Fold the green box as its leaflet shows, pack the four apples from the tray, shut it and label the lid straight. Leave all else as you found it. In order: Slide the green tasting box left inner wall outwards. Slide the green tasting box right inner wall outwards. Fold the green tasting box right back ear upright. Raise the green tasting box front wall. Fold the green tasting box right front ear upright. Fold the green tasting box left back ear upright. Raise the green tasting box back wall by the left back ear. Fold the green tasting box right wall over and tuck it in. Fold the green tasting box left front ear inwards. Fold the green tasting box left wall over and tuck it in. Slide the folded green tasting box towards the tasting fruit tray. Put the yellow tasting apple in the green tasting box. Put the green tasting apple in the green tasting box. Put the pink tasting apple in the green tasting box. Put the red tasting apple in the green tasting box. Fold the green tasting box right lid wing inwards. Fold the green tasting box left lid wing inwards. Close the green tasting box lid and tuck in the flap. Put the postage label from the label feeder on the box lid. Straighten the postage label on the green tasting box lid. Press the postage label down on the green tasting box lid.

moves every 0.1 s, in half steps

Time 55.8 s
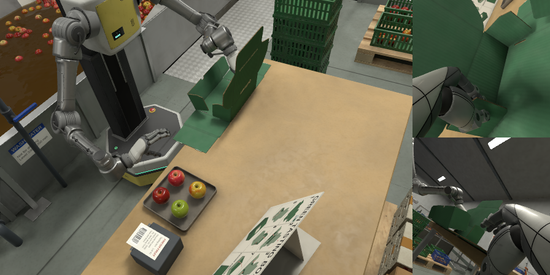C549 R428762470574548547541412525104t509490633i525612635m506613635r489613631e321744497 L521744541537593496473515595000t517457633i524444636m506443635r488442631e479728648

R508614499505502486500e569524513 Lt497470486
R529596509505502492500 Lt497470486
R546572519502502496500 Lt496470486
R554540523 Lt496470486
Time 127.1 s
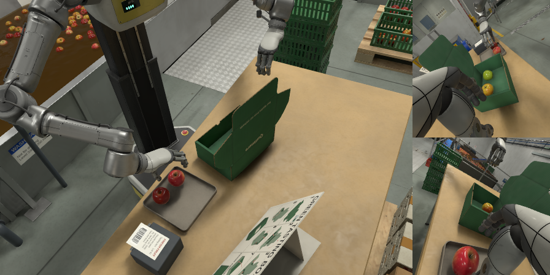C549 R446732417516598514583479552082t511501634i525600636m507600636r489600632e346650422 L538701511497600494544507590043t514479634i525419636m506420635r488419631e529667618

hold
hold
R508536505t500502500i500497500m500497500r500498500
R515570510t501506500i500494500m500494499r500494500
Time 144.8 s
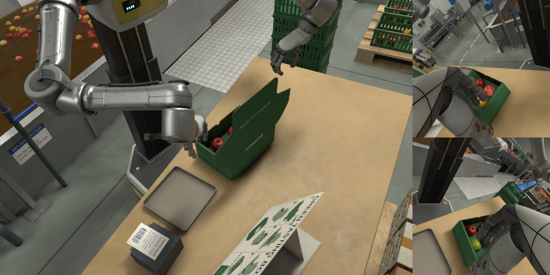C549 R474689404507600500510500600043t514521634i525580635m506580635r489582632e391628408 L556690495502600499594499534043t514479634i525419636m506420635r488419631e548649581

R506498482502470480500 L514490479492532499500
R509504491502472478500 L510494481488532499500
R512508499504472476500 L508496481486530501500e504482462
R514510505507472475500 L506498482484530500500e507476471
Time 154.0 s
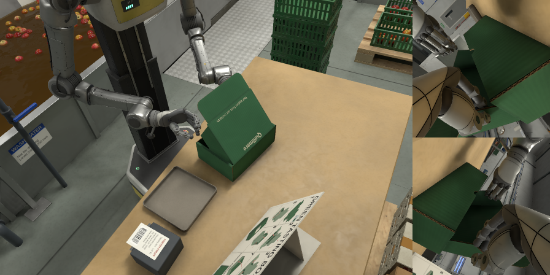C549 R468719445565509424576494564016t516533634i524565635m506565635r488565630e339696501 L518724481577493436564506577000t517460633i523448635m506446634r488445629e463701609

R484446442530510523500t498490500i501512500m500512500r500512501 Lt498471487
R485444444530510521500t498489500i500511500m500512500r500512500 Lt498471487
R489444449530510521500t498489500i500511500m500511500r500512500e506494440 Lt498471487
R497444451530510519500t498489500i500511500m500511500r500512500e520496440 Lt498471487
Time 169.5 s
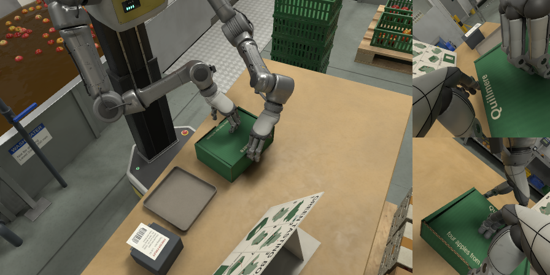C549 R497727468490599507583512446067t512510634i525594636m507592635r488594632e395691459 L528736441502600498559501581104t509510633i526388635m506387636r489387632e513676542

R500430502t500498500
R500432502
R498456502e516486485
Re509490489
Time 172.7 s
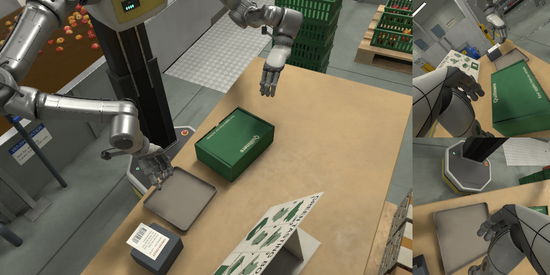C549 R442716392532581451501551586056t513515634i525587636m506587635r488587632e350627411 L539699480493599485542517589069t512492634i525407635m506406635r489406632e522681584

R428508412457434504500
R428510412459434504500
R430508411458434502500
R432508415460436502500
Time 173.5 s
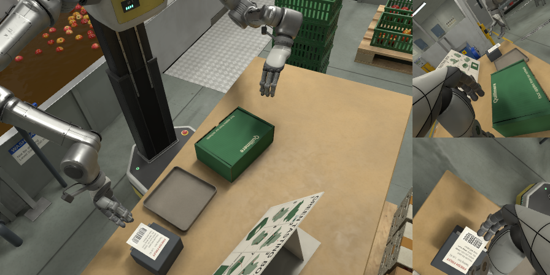C549 R420719361568559457450581532056t513515634i525587636m506587635r488587632e337620415 L539699480493599485542517589069t512492634i525407635m506406635r489406632e522681584

hold
hold
hold
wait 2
R502496504
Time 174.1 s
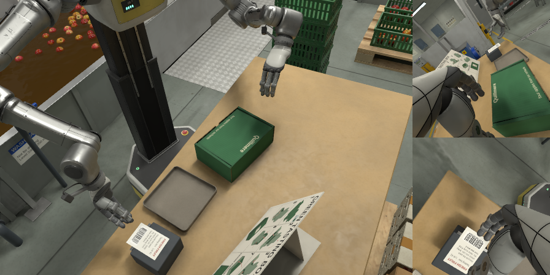C549 R420719361568559457450581531056t513515634i525587636m506587635r488587632e337620415 L539699480493599485542517589069t512492634i525407635m506406635r489406632e522681584

hold
hold
hold
R499516506500498500500t501503500i500497500m500497500r500496500
R499534508t501505500i500495500m500495500r500495500
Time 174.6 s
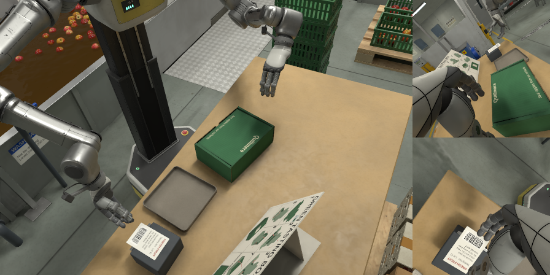C549 R420720362569559457450581531055t513516634i525586636m506587635r488586632e338621415 L539699480493599485542517589069t512492634i525407635m506406635r489406632e522681584

R499542510500498500500i500495500r500495500
R497540508500498500500t501504500i500495500m500495500r500495500
R497538506t501504500i500494500m500495500r500495500
R498536504t501504500i500494500m500495500r500494500
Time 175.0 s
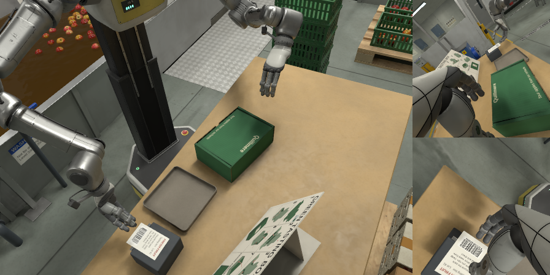C549 R420729362569559458450581531042t514521634i525579636m506580635r488580632e339626415 L539699480493599485542517589069t512492634i525407635m506406635r489406632e522681584

R500536504t501504500i500494500m500495500r500494500
R500534502t501504500i500494500m500495500r500494500
R508522499t501504500i500494500m500495500r500494500
R517510494t501504500i500494500m500495500r500494500
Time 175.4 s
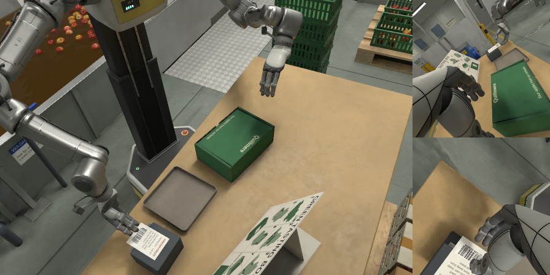C549 R420736362569559459450581531030t515526634i525572636m506574635r489572632e342632415 L539699480493599485542517589069t512492634i525407635m506406635r489406632e522681584

R523502490t501504500i500494500m500495500r500494500
R521500490t501504500i500494500m501495500r500494500
R513498495t501504500i500494500m501495500r500494500
Rt501504500i500494500m500495500r500494500
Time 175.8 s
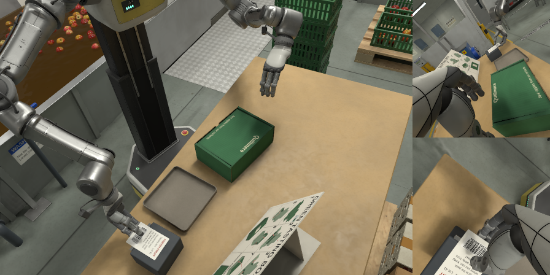C549 R424737360569559458450581531019t515531634i525564636m507567635r489564632e346634415 L539699479493599485542517589069t512492634i525407635m506406635r489406632e522681584

R498498504t501504500i500494500m500495500r500494500
R496498504t501505500i500493499m500495500r500494500
R495498506t501505500i500494499m500495500r500495500
Rt501505500m500495500
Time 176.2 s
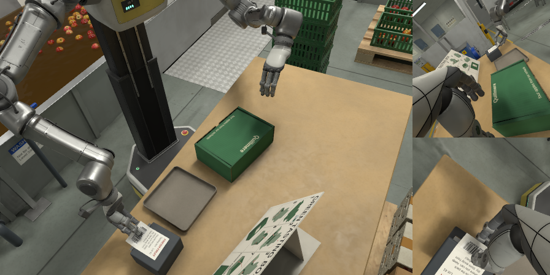C549 R424737360569559458450581531006t516537634i525556635m507561635r489557632e345634415 L539699480493599485542517589069t512492634i525407635m506406635r489406632e522681584

R498496504t501505500m500495500
R498496504t501504500m500496500
R497498506t501505500m500497500
R497498506t500505498i499497499m500499499r500497500
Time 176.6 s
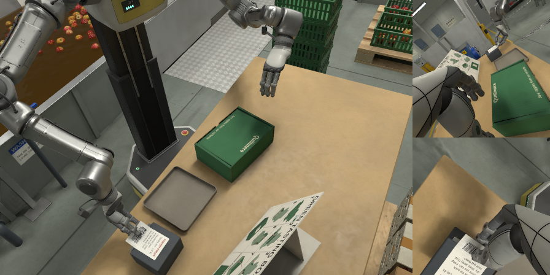C549 R423737361569559458450581531000t517540635i525555635m507556636r489555632e345633415 L539699480493599485542517589069t512492634i525407635m506406635r489406632e522681584

Rt501510496i499494498m500498498r500496500
Rt501515494i498491496m499496497
Rt501514495
Rt501514495
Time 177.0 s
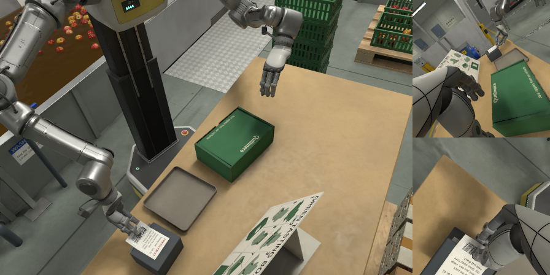C549 R423737361569559458450581531000t517542634i525554635m506555634r489552632e345633415 L539699480493599485542517589069t512492634i525407635m506406635r489406632e522681584

R498494504t501514495m500497499
R493478505t501514495i498492497
R489462509t501514495
R487450511t501513495m500496498
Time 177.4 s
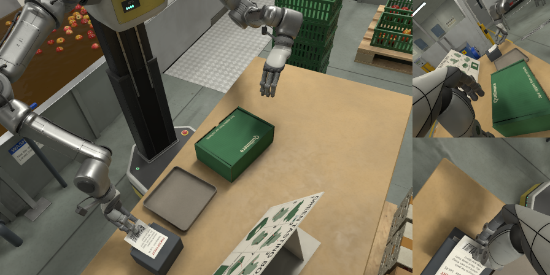C549 R422733361569559458450581531000t517542634i524554635m506555635r489552632e343630415 L539699479493599485542517589069t512492634i525407635m506406635r489406632e522681584

R489444511t500513495
R487432511t500513495
R485422513t500513496
R494420520t500513496
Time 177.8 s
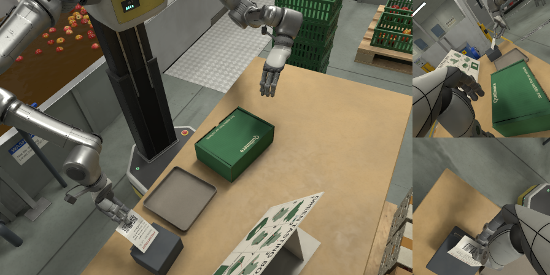C549 R419720363569559458450581531000t517542634i524554635m507555635r489552632e337620415 L539699480493599485542517589069t512492634i525407635m506406635r489406632e522681584

R509430527498500498500t500513496
R536450542498502498500t500513495
R559472554498504498500t500513495
R580488562496506496500t500513495
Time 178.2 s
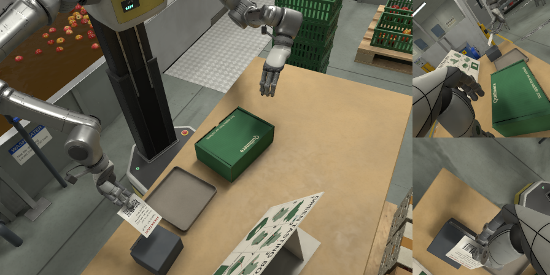C549 R426710371569558456451582530000t517542634i524554635m507555635r489551632e335616415 L539699480493599485542517589069t512492634i525407635m506406635r489406632e522681584

R590496567496506496500t500513495
R595500572496506496500t500513495
R595498572497506494500t500513495
R593498572497508494500t499513496m500497499
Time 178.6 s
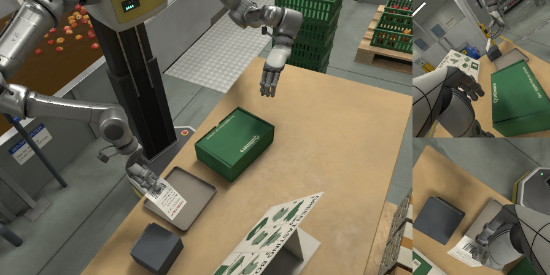C549 R445709384569554452455584531000t517542634i524554635m507555635r489551632e345627413 L539699479493599485542517589069t512492634i525407635m506406635r489406632e522681584

R594498570497508494500t499513496
R596500570496506496500t499513495
R594500570496506496500t499514495i498491497m499495498
R593500572496506496500t499514495
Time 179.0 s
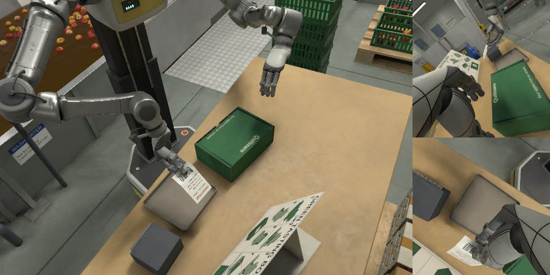C549 R465709398568551447460586531000t517542634i524554635m507556635r489551632e361640413 L539699480493599485542517589069t512492634i525407635m506406635r489406632e522681584

R593500572496506496500t499514495
R593500572496506496500t499514495m500496498
R594498570497506494500t499515494
R592500569496506496500t499515494
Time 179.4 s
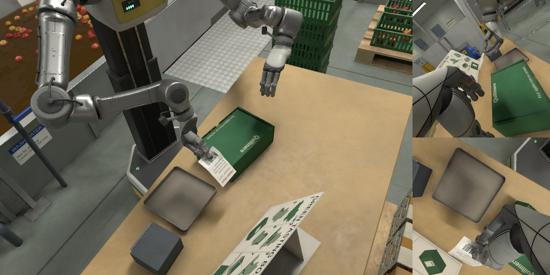C549 R485709413567547443464588530000t517542634i524553635m506555635r489551632e381650416 L539699480493599485542517589069t512492634i525407635m506406635r489406632e522681584

R592500569496506496500t499515494
R591498571496506496500t499515495
R590498569496506496500t499515495
R573498555496506496500t499515495
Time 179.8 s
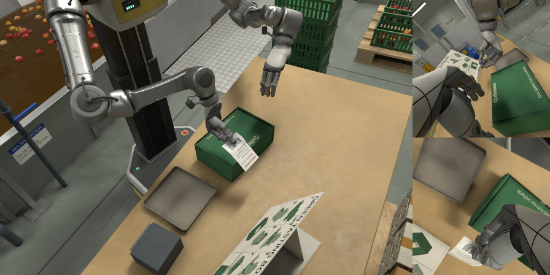C549 R504710427565544438467590530000t517542634i524553635m506555635r489551632e403657423 L539699480493599485542517589069t512492634i525407635m506406635r489406632e522681584

R550498539498504496500t499515494
R524498520t498515494
Rt498514494
Rt498514495
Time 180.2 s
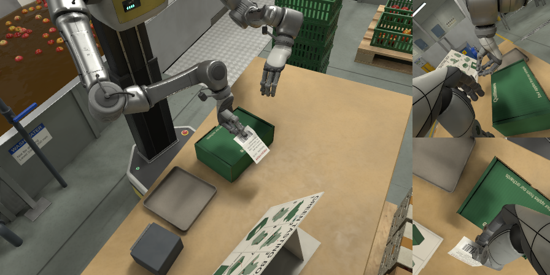C549 R512709432565542437470591529000t517542634i524553635m506555635r489551632e410658427 L539699480492599485542517589069t512492634i525407635m506406635r489406632e522681584

Rt498515495
Rt498515495m500497499
Rt498515495
Rt498515495
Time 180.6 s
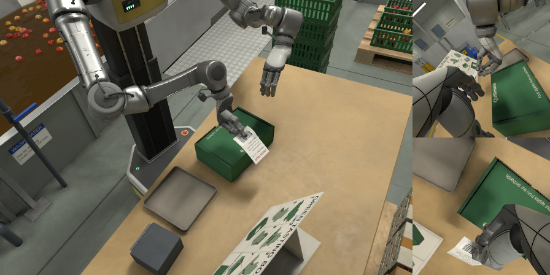C549 R512709432565542437470591530000t517542634i524553635m507555635r489551632e410658427 L539699480492599485542517589069t512492634i525407635m506406635r489406632e522681584

R496500500t498514495
Rt498514495
Rt498514495
R496498500t498514495
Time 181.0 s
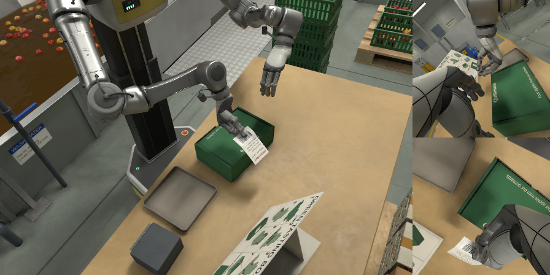C549 R511710432565542437470591530000t517542634i524553635m507555636r489551632e410658427 L539699480492599485542517589069t512492634i525407635m506406635r489406632e522681584

Rt497514495
Rt497514495 B496499500
Rt497514495 B484495502
Rt497514495 B469490504
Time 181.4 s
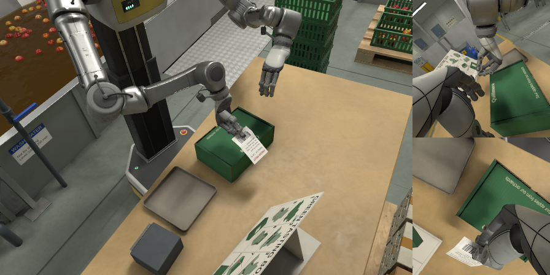C549 R509711433565543437469590530000t517542634i524553635m507555636r489551632e408658428 L537700482492599485542517589069t512492634i525407635m506406635r489406632e520681585

Rt497514495 B457486505
Rt497514495 B453485505
Rt497514495 B458487505
Rt497514495 B472491504
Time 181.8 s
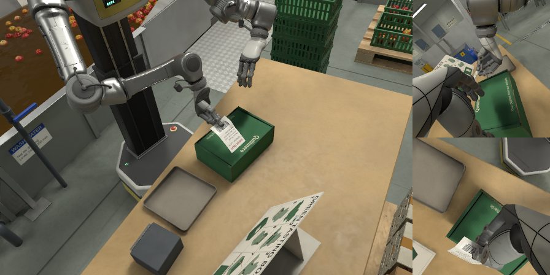C549 R491708445566542438470591529000t517542634i524553635m507555636r489551632e393658437 L518698494494599484541517590069t512492634i525407635m506406635r489406632e503681596

Rt497514495 L513508491 B488496501
Rt497514495
Rt497514495
Rt497514495
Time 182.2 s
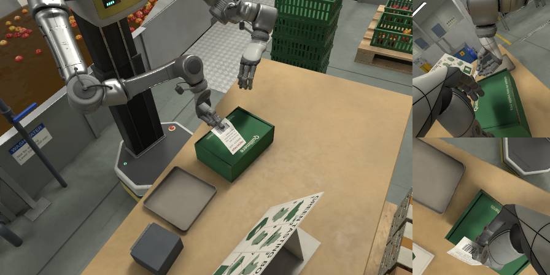C549 R493711444566543438469590529000t517542634i524553635m507555636r489551632e391658438 L520700492492599485540517590069t512492634i525407635m506406635r489406632e500681597

Rt497514495
Rt496514495
Rt496514495
Rt496514495
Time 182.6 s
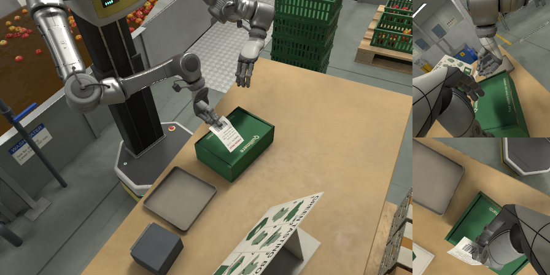C549 R491709445566542438469591529000t517542634i524553635m507555636r489551632e390658438 L518699494493599484540517590069t512492634i525407635m506406635r489406632e500681598

Rt496514495
Rt496514495
Rt496514495i499492497
R505502513t496514495 L507498495
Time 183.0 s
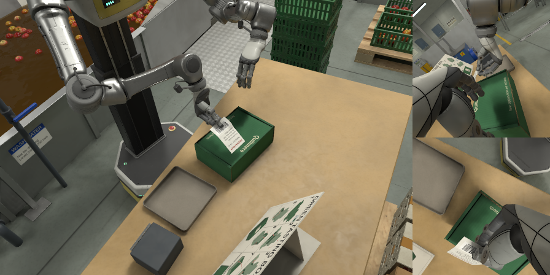C549 R492710445566542438469591529000t517542634i525553635m507555636r489551632e390658438 L519699493493599485540517590069t512492634i525407635m506406635r489406632e500681597

R519512528t496514495 L524504480
R530520537t496514495i498493497 L550512459
R529524535t496514495i498494497m499496498 L572520443500502500500
R517526528t496514494 L573520435500504498500
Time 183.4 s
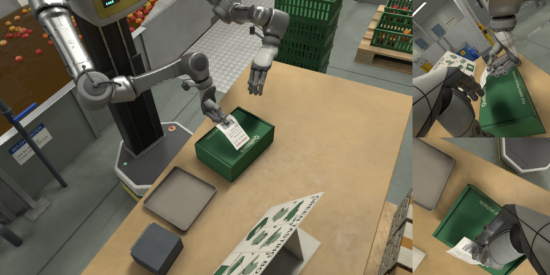C549 R498714452566542438469591529000t517542634i525553635m506555636r489551632e397661443 L531703484492599485541517589069t512492634i525407635m506406635r489406632e505677589

R504528520502500502500t496514495i498493497 L561518432502502496500
R492528515504500502500t496514495 L531518433507502495500
R487528509506500505500t496514495 L501518434511504491500
R487526509506500505500t496514495 L466518434515506487500
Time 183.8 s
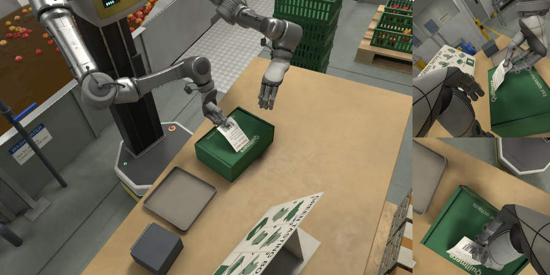C549 R497721455565546439466589531000t517542634i525553635m506555636r489551632e398663446 L537707470495599491544510589069t512492634i525407635m506406635r489406632e509669572

R489522509507500507500t496514495 L436518433519508486500
R489522509507500507500t495514495 L414520435524508484500
R489522507507500507500t495514495 L404520436526508484500
R491516505505500507500t495514495m500496498 L413516445521508486500
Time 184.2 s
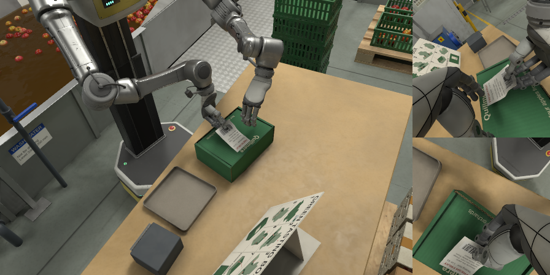C549 R495726456562552441462586536000t517542634i525553635m506555636r489551632e398665447 L520712457505600509550490586069t512492634i525407635m506406635r489406632e504666557

Rt495514495 L432512457517506490500
Rt495514495 L458508476511504493500
Rt495514495 L483502492
Rt495514495 L496498502
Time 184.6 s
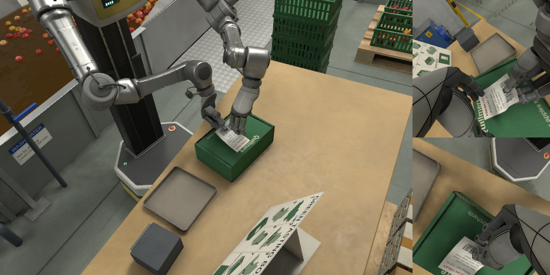C549 R495727456562553442461585536000t517542634i525553635m506555636r489551632e398665448 L513714453510598515551482584069t512492634i525407635m506406635r489406632e499665548

Rt495514495
Rt495514495
R498500504t495514495 L498510502
R499500506500502500500t495514495 L498530502
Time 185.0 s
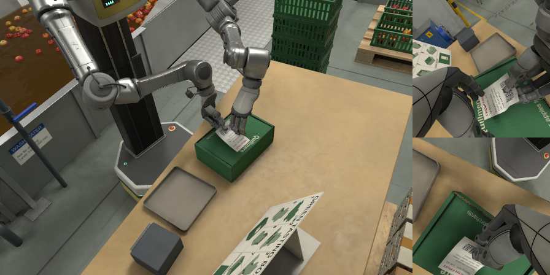C549 R495727457562553442461585536000t517542634i525553635m506555636r489551632e398665448 L513716453509598515551483584069t512492634i525407635m506406635r489406632e499665549

R501498506500504500500t495514495 L498544504
R501496506t495514495 L498548504
R501498506t495514495 L496544504
Rt495514495 L496534502
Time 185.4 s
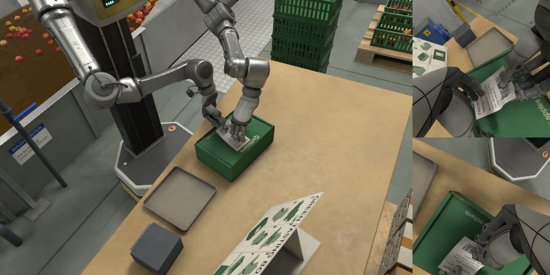C549 R496727458560553441462585537000t517542634i525553635m506555636r489551632e399665449 L513725453509598515551483584069t512492634i525407635m506406635r489406632e497667548

Rt495514495 L498526502
Rt495514495 L500520502
Rt495514495 L500514502
Rt494514495
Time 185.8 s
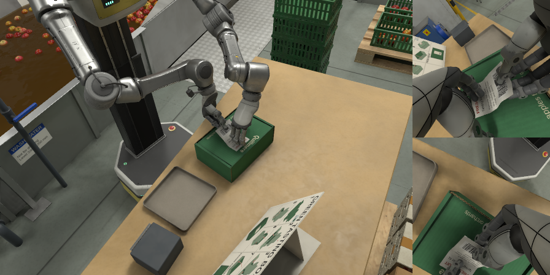C549 R496727458561553441462585537000t517542634i525553635m506555635r489551632e399665449 L513729453509599514551483584068t512492634i525407635m507408635r489406632e496667547

Rt494514495i498492497 Lm500498501
Rt494514495 Li500499501
Rt495513495 Lm500497501
R498498502t497506498i499496498m500499499 Li500498501
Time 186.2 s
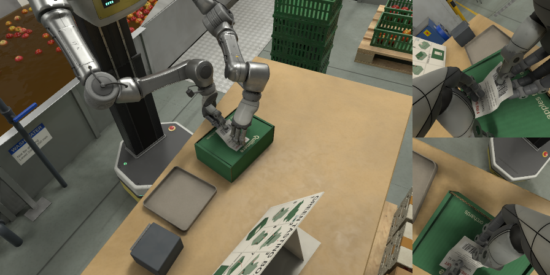C549 R496727458561553441462585537000t517542634i525553635m506555635r489551632e399665449 L513729453509599514551484584068t512492634i525408636m507408635r489406632e496667547

R498498504t500501500i500501500m500501500 Li500498500m500496501
Rt500499500r500501500 Li500497500
Ri500501500m500501500
Rt500499500m500501500r500502500
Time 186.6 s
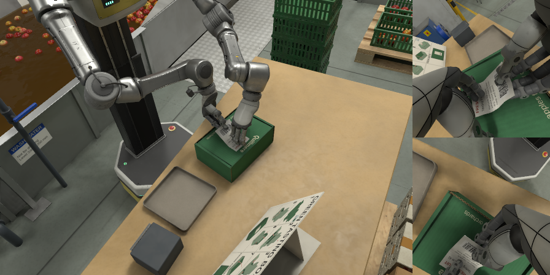C549 R496727458561553441462585537000t517540634i526556636m506557635r489552632e399665449 L513729453509599514551484584069t512492634i525407636m507408635r489406632e496668548

Rt500498500i500501500m500502500r500502500 Lm499496501
Rt499495500i501508500m500506500r500506500 Lm499495501
Rt499492500i500515500m500510500r500508500
R498498500500502500500t498490500i499517499m500512500r500519501 L498504502i500498499
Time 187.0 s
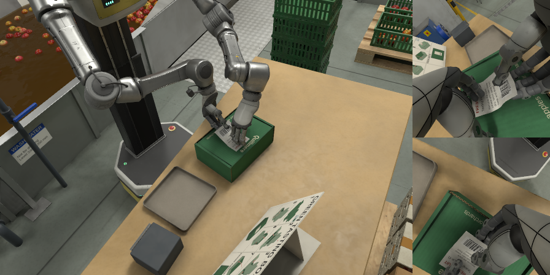C549 R496727458561553441462585537016t516534634i526566636m506566636r489560632e399665449 L513729453509599514552484584069t512492634i525407636m507407635r489406632e496668548

Rt498489500i497518497m500513500r500513500
Rt498489500i498513499m500512499r500513499
Rt498489500i500508501m500515499r500510499 Li500501500m499494501
Rt498489500i501505502m500521499r500511500
